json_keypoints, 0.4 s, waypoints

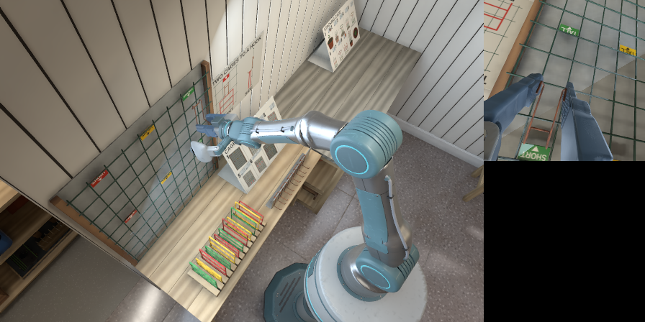R 736 -73 571, 84 1 -55, 0 100 1, 38. Base. Camera 263 392 1467, 27 -42 -87, -82 -57 2
{"arm": {"points": [635.4, -73.9, 636.4, 735.9, -101.9, 570.4, 735.7, -44.2, 570.8]}, "base": [0.0, 0.0, 0.000]}

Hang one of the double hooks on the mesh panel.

{"arm": {"points": [664.3, -73.4, 635.7, 763.0, -82.9, 567.3, 762.8, -62.9, 567.3]}}
